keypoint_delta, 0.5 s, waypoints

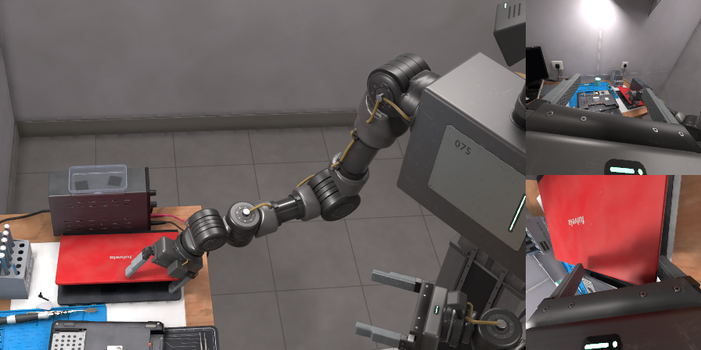R -125 1617 1187, -58 81 -7, 80 59 10, 109. L 275 1178 837, -95 7 32, 32 6 95, 110. Camera 2430, 6 72 69, 100 -8 0

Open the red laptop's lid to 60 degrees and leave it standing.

R540501504480454498457493495 L501499501500500500500500500
